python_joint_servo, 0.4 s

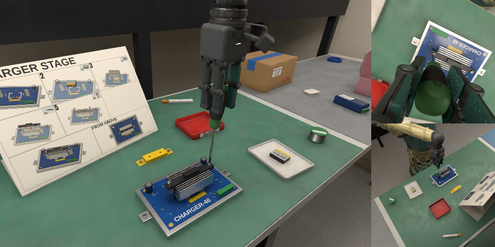R joints 146 23 50 90 -40 -83 23, 721 -73 239, 1 1 -100, -37 93 0, 31. Torso joints 469. Base. Camera 341 162 440, 79 -34 -51, -38 -92 3
arm.servo_j([2.550, 0.399, 0.874, 1.563, -0.692, -1.456, 0.402])
arm.gripper.move(0.031)
torso.move(0.469)
base.move(0.000, 0.000, 0.000)

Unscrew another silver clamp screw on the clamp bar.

arm.servo_j([2.505, 0.427, 0.930, 1.570, -0.742, -1.477, 0.188])
arm.gripper.move(0.000)
